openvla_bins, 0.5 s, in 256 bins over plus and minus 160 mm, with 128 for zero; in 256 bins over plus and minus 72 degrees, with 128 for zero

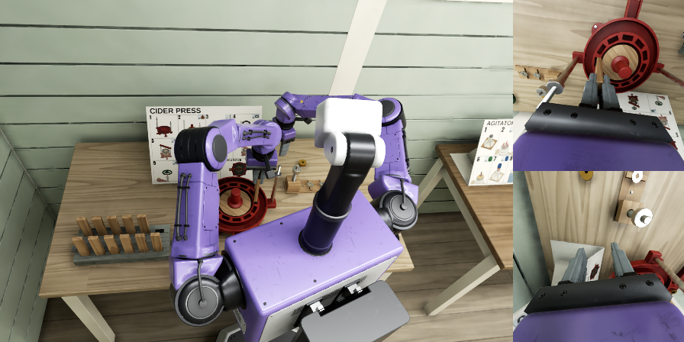R 87 -88 1413, -9 62 78, 43 73 -53, 45. L 6 25 1239, -9 63 77, -99 -1 -11, 11. Base. Camera 1198, 9 -62 -78

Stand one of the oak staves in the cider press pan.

128 128 128 128 128 128 123 129 131 134 128 127 126 0 128 128 128
